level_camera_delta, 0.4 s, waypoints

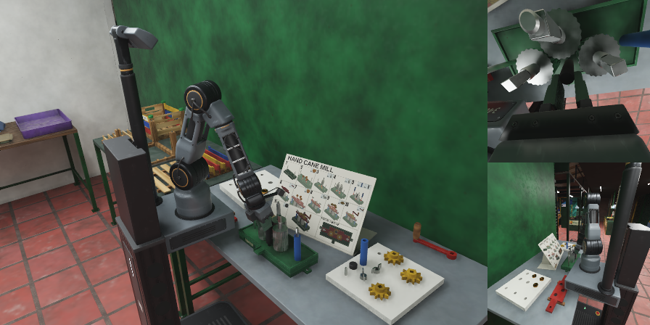R 21 781 1205, 24 96 16, 57 -1 -82, 21. Base. Camera 918, -3 40 92, 100 7 0

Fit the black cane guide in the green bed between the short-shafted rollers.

R501514500500500500489 B500500500
